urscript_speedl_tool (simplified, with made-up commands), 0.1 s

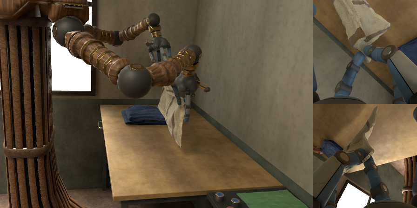R 148 355 1387, -4 87 48, -98 5 -17, 0, tips 0 -11 182, 116 0 177, 0 8 183, -116 0 177. L 59 242 1737, 28 94 -19, -95 25 -19, 2, tips 0 9 179, 116 0 177, 2 -12 179, -115 0 177. Base. Camera 1484, 2 26 97, 100 -7 0

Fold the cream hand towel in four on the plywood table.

right: speedl(in_tool([-0.006, 0.029, -0.036, 0.00, 0.22, -0.05]), a=5)
right: rq_move(255)
right: set_thumb([0.000, 0.000, 0.000])
right: set_index([0.000, 0.000, 0.000])
right: set_middle([0.000, 0.000, 0.000])
right: set_ring([0.000, 0.000, 0.000])
left: speedl(in_tool([-0.035, 0.040, 0.044, -0.10, -0.01, -0.09]), a=5)
left: rq_move(255)
left: set_thumb([0.000, 0.000, 0.000])
left: set_index([0.000, 0.000, 0.000])
left: set_middle([0.000, 0.000, 0.000])
left: set_ring([0.000, 0.000, 0.000])
set_base([0.000, 0.000, 0.00])
